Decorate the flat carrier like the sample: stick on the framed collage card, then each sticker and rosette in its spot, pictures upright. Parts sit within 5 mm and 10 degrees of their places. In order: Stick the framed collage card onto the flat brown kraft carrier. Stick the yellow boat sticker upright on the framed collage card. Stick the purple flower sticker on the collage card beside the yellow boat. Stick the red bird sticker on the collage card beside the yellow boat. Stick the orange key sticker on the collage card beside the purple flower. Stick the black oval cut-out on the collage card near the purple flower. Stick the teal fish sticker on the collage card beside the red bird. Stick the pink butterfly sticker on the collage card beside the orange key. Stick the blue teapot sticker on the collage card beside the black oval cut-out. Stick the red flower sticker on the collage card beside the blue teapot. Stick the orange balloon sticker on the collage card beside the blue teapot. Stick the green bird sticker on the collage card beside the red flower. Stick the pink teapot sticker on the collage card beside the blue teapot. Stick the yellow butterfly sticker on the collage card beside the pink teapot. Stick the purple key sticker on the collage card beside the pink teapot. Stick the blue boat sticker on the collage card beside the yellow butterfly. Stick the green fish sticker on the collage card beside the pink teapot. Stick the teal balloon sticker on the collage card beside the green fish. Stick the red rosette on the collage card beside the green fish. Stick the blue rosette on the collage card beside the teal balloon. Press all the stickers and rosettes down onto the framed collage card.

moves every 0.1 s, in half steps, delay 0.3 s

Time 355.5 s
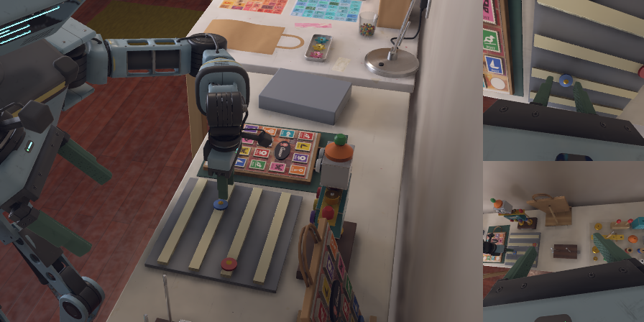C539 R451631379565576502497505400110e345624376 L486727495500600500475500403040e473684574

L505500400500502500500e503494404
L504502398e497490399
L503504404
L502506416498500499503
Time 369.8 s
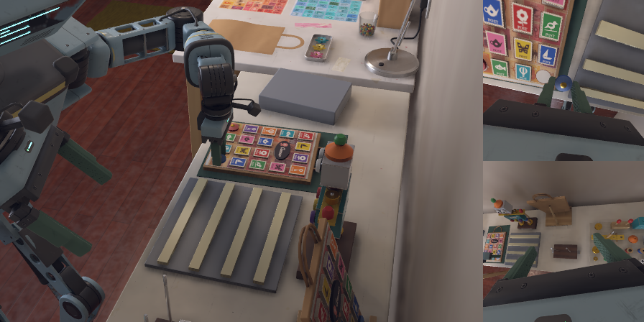C539 R451631379565576502497505400110e345624376 L481728530501600500477500403032e458679602

hold
L501502503
L500500500
hold
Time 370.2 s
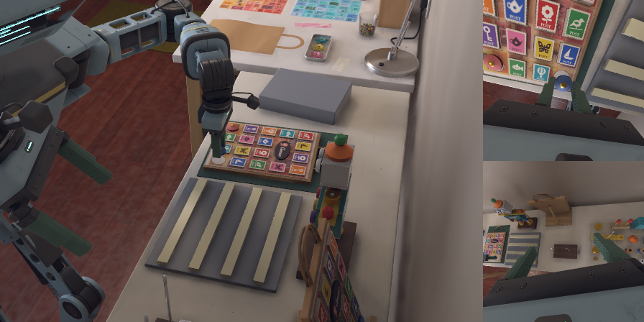C539 R451631379565576502497505400110e345624376 L480730539500600500478500403032e451676610

hold
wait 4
L499512502
L497526501
L497530501
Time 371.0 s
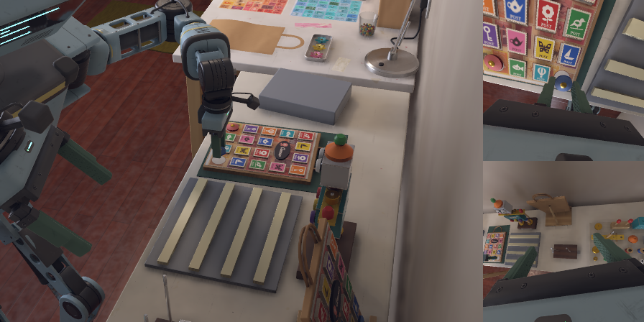C539 R451631379565576502497505400110e345624376 L480731539500600500478500403032e450676610

L498526499
L500518500
L500512500
hold
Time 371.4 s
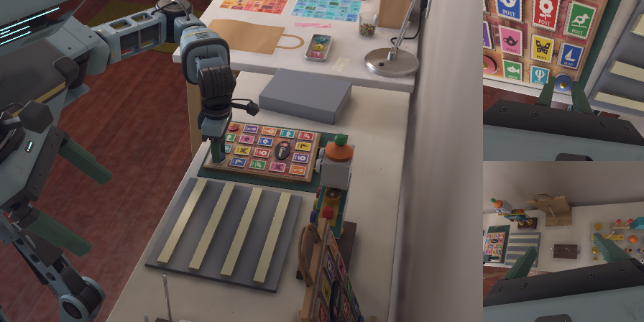C539 R451631379565576502497505400110e345624376 L480736539500600500478500403032e450677610

hold
L500502500
L500500500500500500510
L500500500500500500504
hold
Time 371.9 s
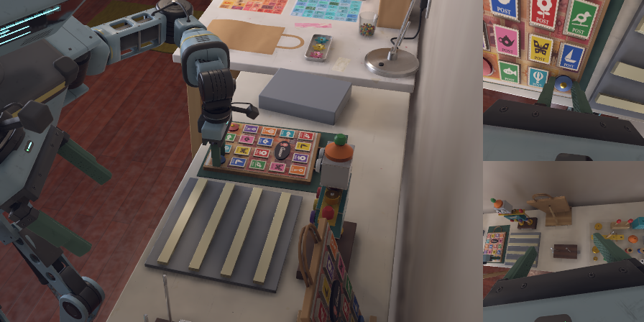C539 R451631379565576502497505400110e345624376 L480737539500600500478500403032e450677610

hold
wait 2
L500492500
L500484500500500500506
L501478507499500502500
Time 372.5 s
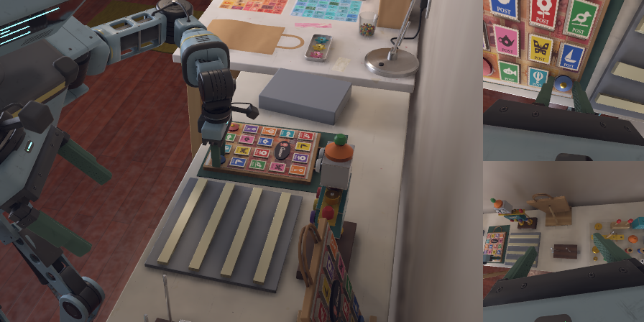C539 R451631379565576502497505400110e345624376 L480737539500600500478500403036e450677610

L503476514497500501523
L507482525496500500500
L508492534496500500522
L508498538495500502500
